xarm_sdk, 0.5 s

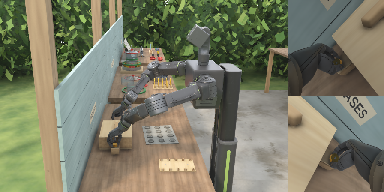R 562 -216 58, -2 0 -100, 100 -9 -2, 21, tips 13 23 104, 21 57 105, 5 57 105, -8 34 53, -18 33 48. L 561 117 59, -1 0 -100, -100 6 1, 18, tips 18 -24 104, 20 -54 104, 2 -55 104, -8 -34 51, -18 -34 47. Base. Camera 437 1704 882, -3 -95 -32, -100 3 0
right.set_servo_cartesian([561.8, -215.8, 58.0, -179.1, 0.0, 84.7])
right.set_gripper_position(225)
right.move_thumb(12.7, 23.2, 104.0)
right.move_index(20.6, 56.8, 104.8)
right.move_middle(4.8, 57.4, 104.7)
right.move_ring(-8.2, 33.5, 53.0)
right.move_little(-17.7, 32.8, 48.0)
left.set_servo_cartesian([561.1, 117.3, 59.1, 179.3, 0.2, -93.2])
left.set_gripper_position(194)
left.move_thumb(17.9, -23.7, 103.6)
left.move_index(19.7, -54.0, 104.5)
left.move_middle(2.5, -55.2, 104.3)
left.move_ring(-8.4, -33.9, 51.3)
left.move_little(-17.6, -34.0, 46.7)
base.move(0.0, 0.0, 0.0)

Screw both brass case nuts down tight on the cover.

right.set_servo_cartesian([564.5, -215.6, 60.2, -180.1, 0.1, 61.3])
right.set_gripper_position(257)
right.move_thumb(12.5, 21.0, 103.8)
right.move_index(20.1, 58.7, 104.9)
right.move_middle(5.1, 59.8, 104.8)
right.move_ring(-8.3, 33.5, 52.7)
right.move_little(-18.4, 32.8, 48.2)
left.set_servo_cartesian([561.1, 118.8, 59.5, 179.6, -0.1, -114.7])
left.set_gripper_position(215)
left.move_thumb(17.9, -23.0, 103.7)
left.move_index(20.7, -55.8, 104.8)
left.move_middle(0.4, -56.4, 104.7)
left.move_ring(-8.5, -33.9, 50.9)
left.move_little(-17.1, -34.2, 46.5)
